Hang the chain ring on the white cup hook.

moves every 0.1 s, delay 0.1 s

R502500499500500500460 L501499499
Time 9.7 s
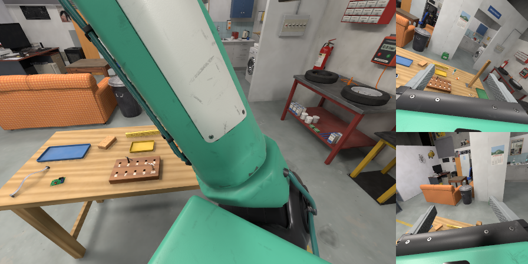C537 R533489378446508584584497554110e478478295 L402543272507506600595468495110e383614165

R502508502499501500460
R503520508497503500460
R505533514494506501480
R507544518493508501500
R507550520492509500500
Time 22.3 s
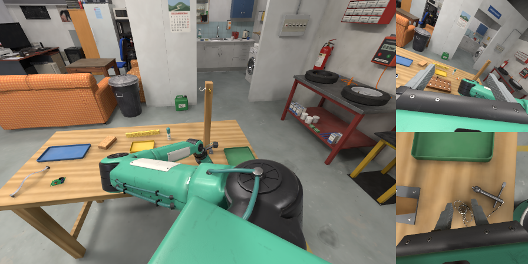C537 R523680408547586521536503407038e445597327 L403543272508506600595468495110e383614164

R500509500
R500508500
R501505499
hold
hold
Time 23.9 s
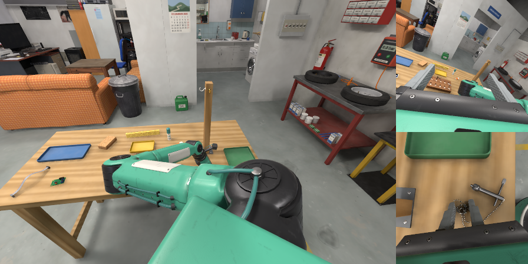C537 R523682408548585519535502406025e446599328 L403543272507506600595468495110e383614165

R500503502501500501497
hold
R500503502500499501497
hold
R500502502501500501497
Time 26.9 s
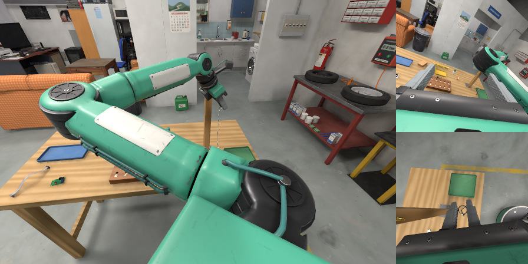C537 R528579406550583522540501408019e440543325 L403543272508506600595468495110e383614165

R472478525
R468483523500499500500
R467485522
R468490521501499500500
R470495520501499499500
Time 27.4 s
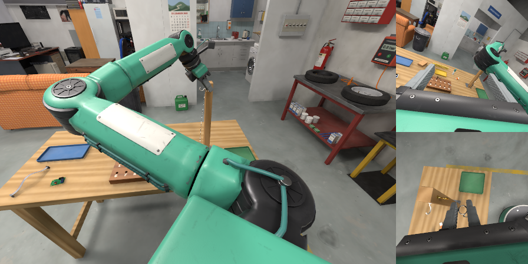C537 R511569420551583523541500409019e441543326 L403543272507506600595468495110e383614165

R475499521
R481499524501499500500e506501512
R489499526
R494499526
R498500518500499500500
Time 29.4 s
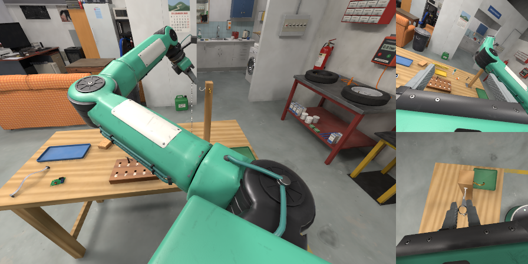C537 R499569436552582525543501410019e445544335 L403543272508506600595468495110e383614164

hold
hold
hold
hold
hold
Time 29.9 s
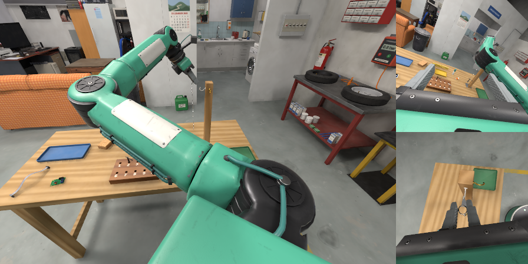C537 R499569436552582525543501410019e445544335 L403543272508506600595468495110e383614164

hold
hold
hold
hold
hold
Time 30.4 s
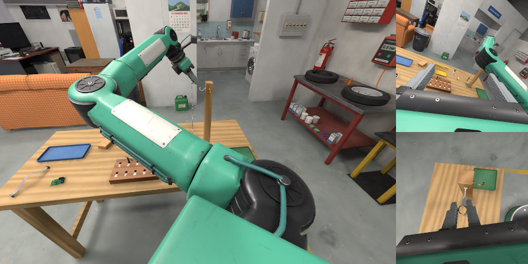C537 R499569436552582525543501410019e445544335 L403543272508506600595468495110e383614164

hold
hold
hold
hold
hold
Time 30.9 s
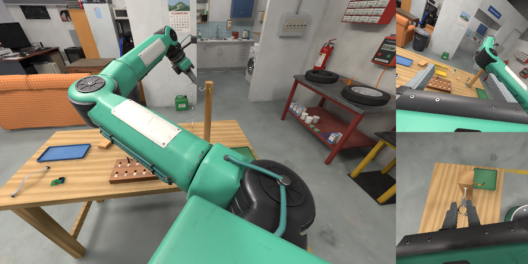C537 R499569436552582525543501410019e445544335 L403543272508506600595468495110e383614164

hold
hold
hold
hold
hold
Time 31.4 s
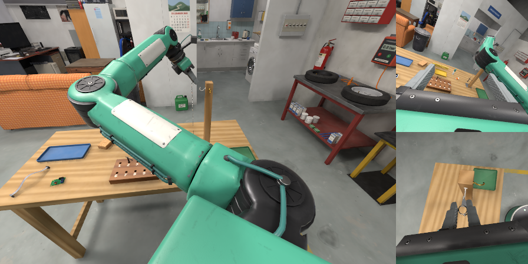C537 R499569436552582525543501410019e445544335 L403543272508506600595468495110e383614164

hold
hold
hold
hold
hold
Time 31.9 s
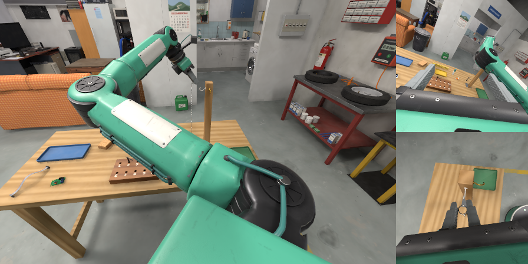C537 R499569436552582525543501410019e445544335 L403543272508506600595468495110e383614164

hold
hold
hold
hold
hold
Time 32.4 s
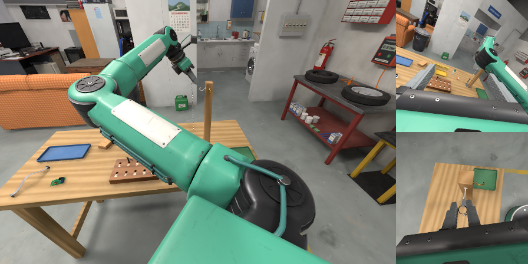C537 R499569436552582525543501410019e445544335 L403543272508506600595468495110e383614164

hold
hold
hold
hold
hold
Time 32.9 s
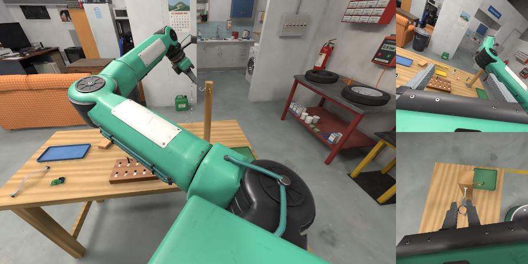C537 R499569436552582525543501410019e445544335 L403543272508506600595468495110e383614164

hold
hold
hold
hold
hold
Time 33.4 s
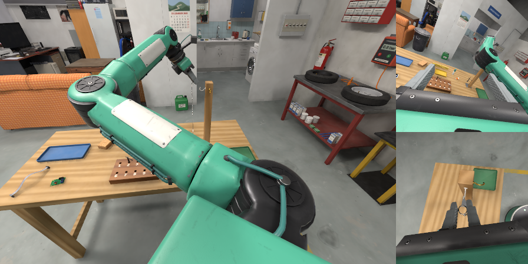C537 R499569436552582525543501410019e445544335 L403543272508506600595468495110e383614164

hold
hold
hold
hold
hold
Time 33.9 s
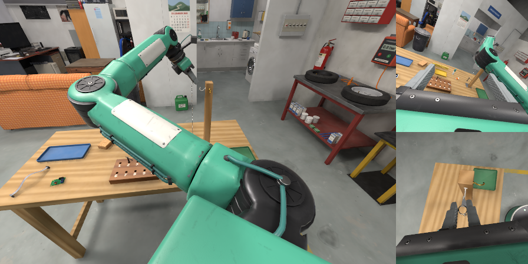C537 R499569436552582525543501410019e445544335 L403543272508506600595468495110e383614164

hold
R508502501
R515505503
R518507504
R516507504
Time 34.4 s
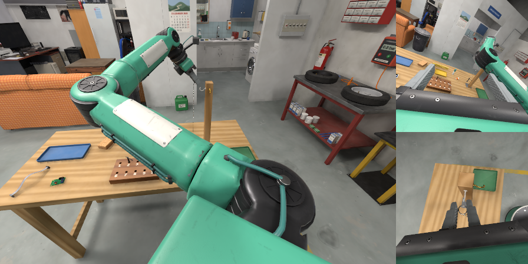C537 R502570437552582525543501410019e446545336 L403543272508506600595468495110e383614165

R511507502
R505508500
R501509499
R500509498
R501507498
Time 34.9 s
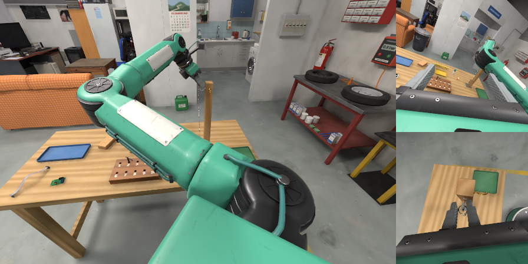C537 R506575438552582525543501410019e446548338 L403543272508506600595468495110e383614164

R502505499
R501503499
hold
hold
hold
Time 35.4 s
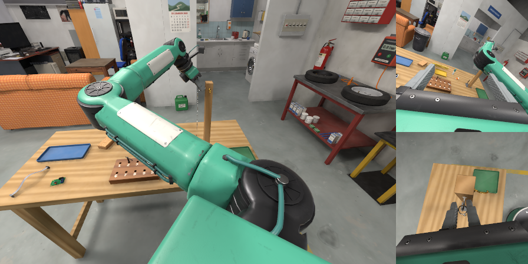C537 R507578438552582525543501410019e446549338 L403543272508506600595468495110e383614164

hold
hold
R501498498
hold
hold
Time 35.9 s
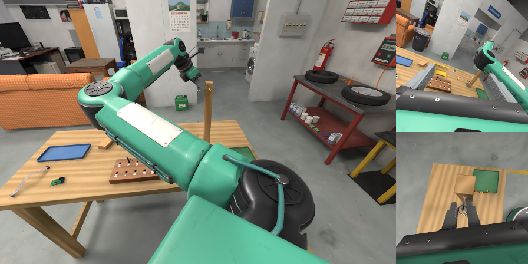C537 R507578438552582525543501410019e446549338 L403543272508506600595468495110e383614164

hold
hold
R501499499500499500518
hold
R501499499500500500500
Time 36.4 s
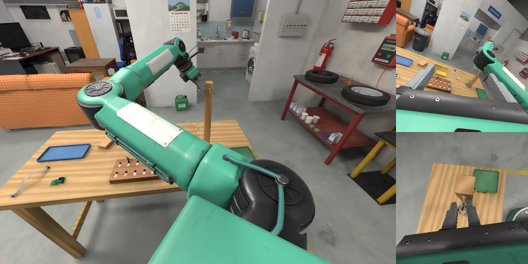C537 R507578438552582525544500410036e446548338 L403543272508506600595468495110e383614164

hold
hold
hold
hold
R497497497
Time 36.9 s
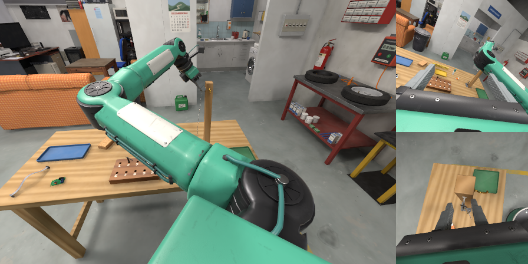C537 R507578438552582525543500410037e446549338 L403543272508506600595468495110e383614164

R492495494
R484491491
R477486489
R469480487
R462475486
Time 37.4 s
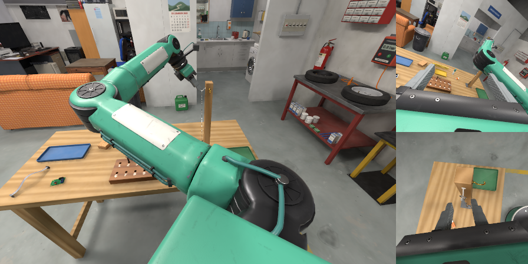C537 R498573435552582525543500410037e443547332 L403543272508506600595468495110e383614164

R462473486
R464474488
R470477490
R480482492
R489489495
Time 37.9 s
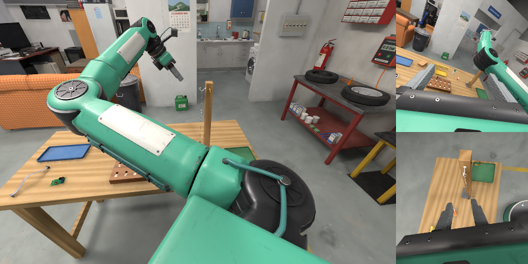C537 R480561429552582526543501410037e441544327 L403543272508506600595468495110e383614165

R496495498
hold
hold
hold
hold
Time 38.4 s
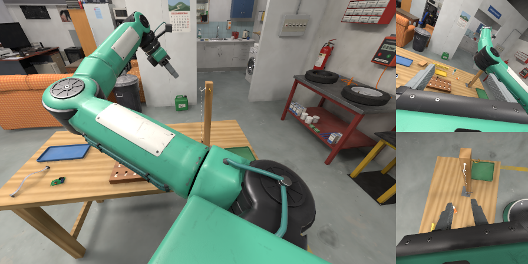C537 R477559428552582525543500410037e441542326 L403543272507506600595468495110e383614164

hold
R502500500
hold
hold
hold
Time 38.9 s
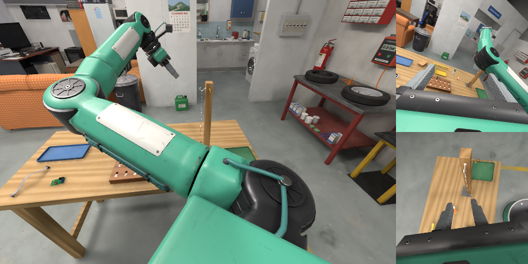C537 R477559428552582525543500410037e441542326 L403543272508506600595468495110e383614164

hold
hold
hold
hold
hold
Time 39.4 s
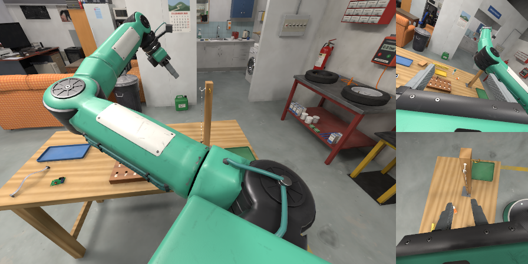C537 R477559428552582525543500410037e441543326 L403543272508506600595468495110e383614164

hold
hold
hold
hold
hold
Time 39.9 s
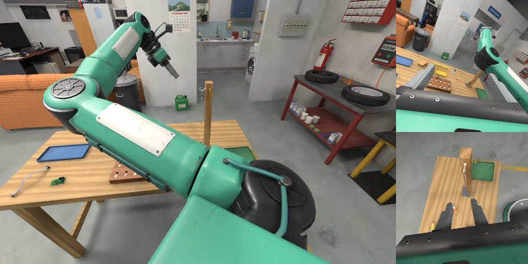C537 R477559428552582525543500410037e441543326 L403543272508506600595468495110e383614164

hold
hold
hold
hold
hold
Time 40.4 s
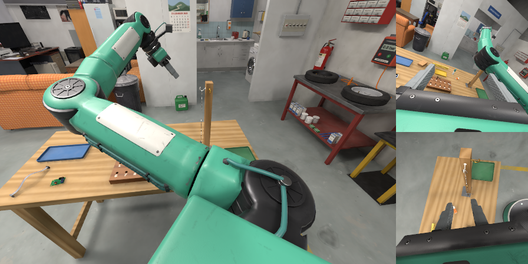C537 R477559428552582525543500410037e441543326 L403543272508506600595468495110e383614164

done
